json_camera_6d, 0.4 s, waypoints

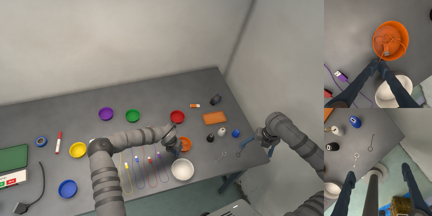R 459 204 1136, -4 56 83, 94 29 -16, 124. L 79 250 1292, 22 53 82, 91 19 -36, 0. Camera 1227, 4 -56 -83
{"right": {"position": [0.459, 0.204, 1.136], "rotation": [0.329, -0.773, 0.542, 0.943, 0.293, -0.155], "gripper": 0.124}, "left": {"position": [0.079, 0.250, 1.292], "rotation": [0.345, -0.829, 0.440, 0.913, 0.187, -0.364], "gripper": 0.000}}

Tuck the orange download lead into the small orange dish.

{"right": {"position": [0.460, 0.204, 1.136], "rotation": [0.329, -0.773, 0.542, 0.943, 0.293, -0.155], "gripper": 0.124}, "left": {"position": [0.096, 0.208, 1.271], "rotation": [0.349, -0.815, 0.463, 0.922, 0.210, -0.326], "gripper": 0.000}}
